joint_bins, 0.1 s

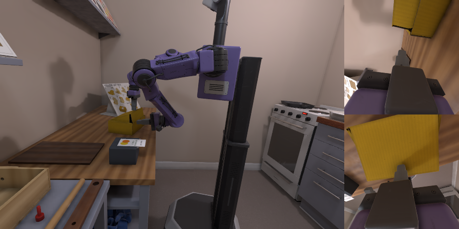R joints 107 11 51 80 -44 -70 74, 540 -48 143, 0 0 -100, 2 -100 0, 0. L joints 81 17 35 118 -138 -141 105, 436 116 106, 99 4 -16, -16 -1 -99, 0. Torso joints 809. Base. Camera 109 967 377, 16 -96 -23, -98 -18 7

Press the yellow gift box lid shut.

124 127 127 128 123 131 130 0 121 142 127 136 125 114 135 0 128 128 128 128
